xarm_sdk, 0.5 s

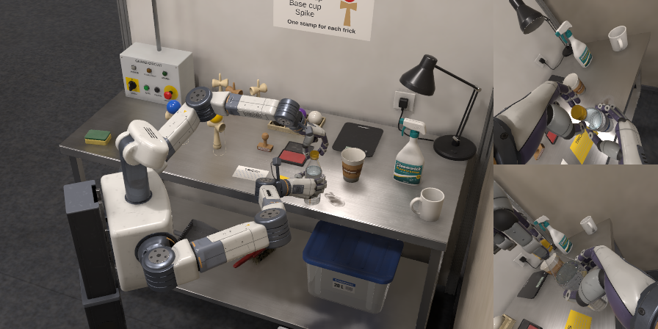R 682 192 115, 63 72 -29, 75 -66 0, 53, tips 15 13 124, 22 80 125, 5 81 125, -12 81 122, -27 76 109. L 682 195 212, 1 -2 -100, -97 -24 -1, 38, tips 15 -20 124, 24 -74 125, 7 -73 125, -10 -40 65, -22 -40 58. Base. Camera -39 -1493 1504, 22 78 -59, 96 -28 -2
right.set_servo_cartesian([681.7, 191.8, 115.2, -179.9, -73.2, 48.4])
right.set_gripper_position(468)
right.move_thumb(15.5, 12.6, 124.4)
right.move_index(21.6, 80.4, 125.2)
right.move_middle(5.0, 80.6, 125.3)
right.move_ring(-11.7, 80.6, 121.6)
right.move_little(-27.4, 76.0, 109.0)
left.set_servo_cartesian([682.2, 195.3, 212.4, -179.6, -1.0, -76.2])
left.set_gripper_position(335)
left.move_thumb(14.9, -20.5, 124.3)
left.move_index(23.9, -73.7, 124.9)
left.move_middle(6.7, -73.0, 125.2)
left.move_ring(-10.0, -40.3, 65.4)
left.move_little(-21.9, -40.0, 57.8)
base.move(0.0, 0.0, 0.0)

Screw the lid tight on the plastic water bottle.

right.set_servo_cartesian([682.4, 191.8, 112.0, -179.3, -72.9, 47.7])
right.set_gripper_position(336)
right.move_thumb(15.9, 51.7, 113.4)
right.move_index(20.1, 58.5, 121.2)
right.move_middle(5.1, 67.7, 122.4)
right.move_ring(-12.4, 76.1, 120.8)
right.move_little(-27.4, 76.2, 109.0)
left.set_servo_cartesian([683.6, 194.6, 212.2, -180.4, -1.3, -25.3])
left.set_gripper_position(337)
left.move_thumb(14.8, -20.8, 124.3)
left.move_index(23.9, -73.6, 124.9)
left.move_middle(6.7, -72.9, 125.2)
left.move_ring(-9.8, -40.1, 66.1)
left.move_little(-21.0, -38.9, 59.6)
